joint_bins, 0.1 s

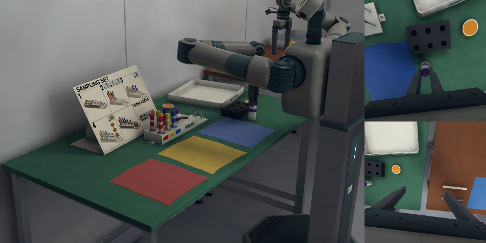R joints 106 75 -74 122 -69 113 -129, 419 -430 258, 0 0 -100, 0 -100 0, 128. L joints 96 8 -92 132 94 -85 123, 342 -36 87, 0 0 -100, 0 -100 0, 24. Torso joints 613. Base. Camera -820 2006 899, 57 -73 -36, -79 -62 1

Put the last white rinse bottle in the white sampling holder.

128 128 128 128 128 128 128 255 131 128 131 128 132 127 128 36 128 128 128 128
